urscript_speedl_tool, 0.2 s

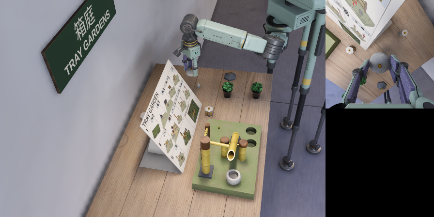R 35 1064 1350, 0 100 0, -50 0 87, 51. Base. Camera 2091, -7 69 72, 100 10 0

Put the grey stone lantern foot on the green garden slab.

speedl(in_tool([0.041, -0.267, 0.048, 0.00, 0.00, 0.00]), a=5)
rq_move(166)
set_base([0.000, 0.000, 0.00])
